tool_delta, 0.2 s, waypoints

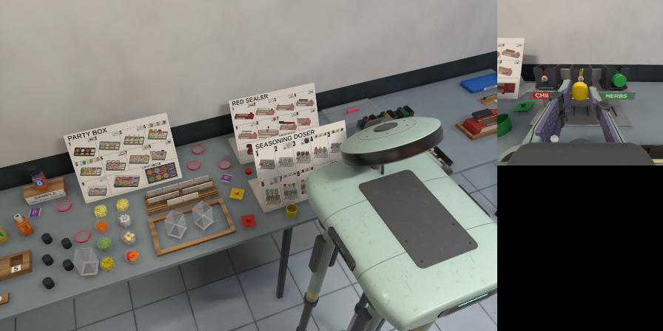R 700 1182 1323, -36 2 93, 93 0 36, 29. Base. Camera 2107, 0 72 69, 100 0 0

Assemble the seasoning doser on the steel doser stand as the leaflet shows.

R498502504499500500498 B500500500
